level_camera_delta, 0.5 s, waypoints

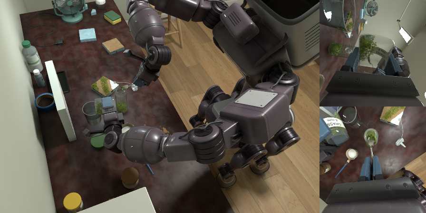R -45 814 776, -44 89 7, 14 -1 99, 7. L -164 866 686, -27 1 96, -4 -100 0, 63. Camera 1015, 4 78 62, 100 -5 0

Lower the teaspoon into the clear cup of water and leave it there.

R471480504493500458493 L501499500500500500494
